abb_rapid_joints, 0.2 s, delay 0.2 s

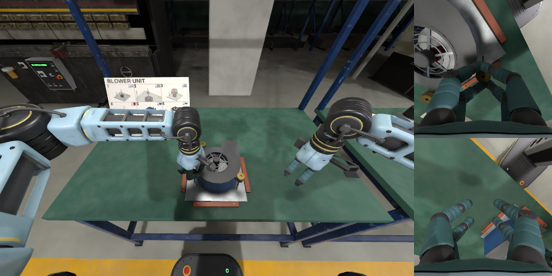R joints 85 80 -76 131 -85 97 104, 360 -290 153, -1 0 -100, -60 80 0, 35, tips 18 -26 131, 19 26 131, -19 25 131, -19 -25 131. L joints 97 29 -97 113 -86 84 -137, 390 47 111, 0 0 -100, -77 64 0, 0, tips 19 1 127, 19 -7 131, -19 1 127, -19 8 132. Torso joints 698. Base. Head 0 46. Camera 135 -2 549, 69 0 -72, 0 -100 0
T_ROB_R: MoveAbsJ [84.8,80.4,-76.5,130.6,-85.3,97.2,103.5], vmax, fine, tool0;
T_ROB_R: g_MoveTo 35.2;
T_ROB_R: Set_thumb [18.4,-25.5,131.3];
T_ROB_R: Set_index [18.6,25.9,131.3];
T_ROB_R: Set_middle [-18.6,25.3,131.2];
T_ROB_R: Set_ring [-18.6,-25.2,131.0];
T_ROB_L: MoveAbsJ [96.8,29.3,-97.3,113.0,-86.4,84.0,-136.9], vmax, fine, tool0;
T_ROB_L: g_MoveTo 0.0;
T_ROB_L: Set_thumb [18.9,1.2,126.7];
T_ROB_L: Set_index [18.6,-6.8,131.0];
T_ROB_L: Set_middle [-18.6,1.0,127.0];
T_ROB_L: Set_ring [-18.6,8.1,132.4];
Set_torso [698.0];
Set_base [0.0,0.0,0.0];
Set_head [0.0,45.8];

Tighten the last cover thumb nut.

T_ROB_R: MoveAbsJ [84.8,80.4,-76.4,130.5,-85.2,97.3,103.5], vmax, fine, tool0;
T_ROB_R: g_MoveTo 34.9;
T_ROB_R: Set_thumb [18.4,-26.4,131.2];
T_ROB_R: Set_index [18.6,26.1,131.4];
T_ROB_R: Set_middle [-18.6,25.0,131.0];
T_ROB_R: Set_ring [-18.6,-24.9,130.7];
T_ROB_L: MoveAbsJ [97.2,29.1,-97.6,112.7,-85.9,83.9,-164.9], vmax, fine, tool0;
T_ROB_L: g_MoveTo 14.1;
T_ROB_L: Set_thumb [18.9,15.4,130.8];
T_ROB_L: Set_index [18.6,-15.0,131.1];
T_ROB_L: Set_middle [-18.6,-16.2,131.3];
T_ROB_L: Set_ring [-18.6,15.3,131.3];
Set_base [-0.1,-0.1,0.0];
